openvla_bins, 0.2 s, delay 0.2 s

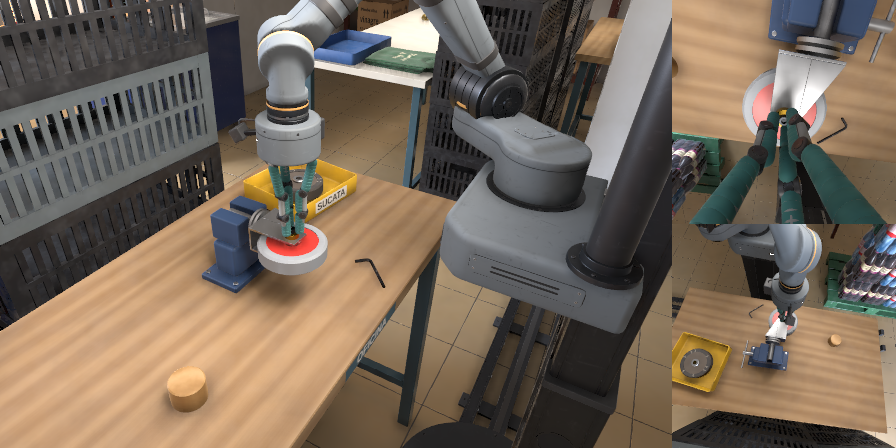R -77 3 863, -2 84 55, -38 -51 77, 12. Base. Camera 649, 2 -83 -55

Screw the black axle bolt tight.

128 128 128 128 128 128 51 128 128 128
